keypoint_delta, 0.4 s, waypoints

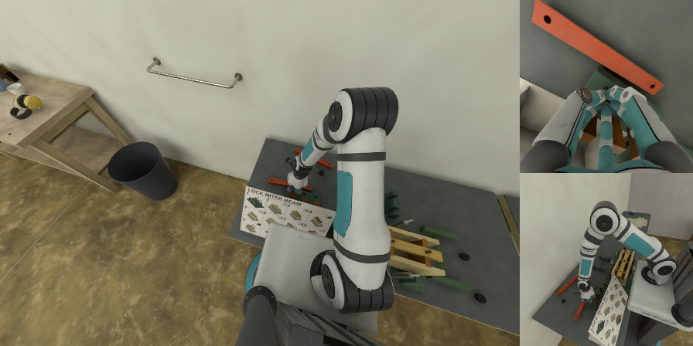R 189 874 414, 0 100 0, 82 0 -58, 5, tips 0 -9 146, 9 -3 146, 6 9 147, -7 9 146, -10 -2 146. Base. Camera 949, 0 86 50, 100 0 0

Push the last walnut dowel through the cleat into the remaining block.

R500471500474501518525501482t500529476i464512465m476467462r523468463l538511463 B500500500
